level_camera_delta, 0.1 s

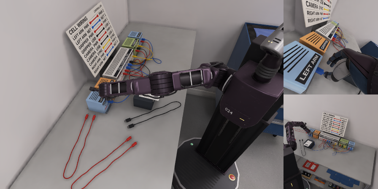R -163 744 671, -16 98 9, 37 -3 93, 21, tips 12 22 104, 20 56 105, 5 56 105, -9 34 55, -18 33 50. Base. Camera 831, 0 73 68, 100 0 0

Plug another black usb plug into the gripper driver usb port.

R509499492499490499509t500496500i500505500m500505500r500499501l501500500 B500500500
